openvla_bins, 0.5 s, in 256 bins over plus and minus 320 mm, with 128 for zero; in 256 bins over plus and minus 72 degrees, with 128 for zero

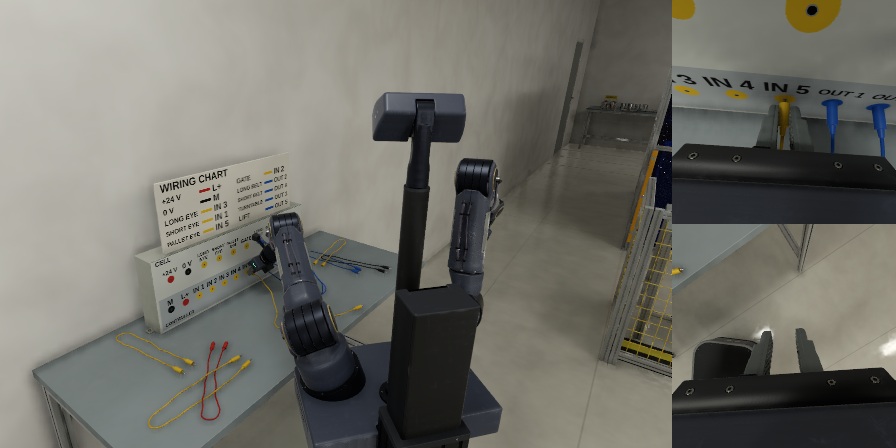R 440 105 1496, -19 73 65, 90 -14 42, 26. L -334 188 1705, -59 49 64, 58 -29 76, 12. Base. Camera 890, 2 -93 -37

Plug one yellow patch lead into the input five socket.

128 128 128 128 128 128 61 125 127 130 129 128 130 0 128 128 128
